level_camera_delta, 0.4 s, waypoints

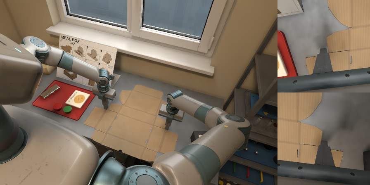R 218 955 610, 0 100 0, 94 0 -35, 0. L -157 955 745, 0 100 1, 94 0 -34, 0. Base. Camera 968, 4 73 68, 100 -5 0

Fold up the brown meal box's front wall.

R504479504500499501501 L495502501499499500500 B500500500
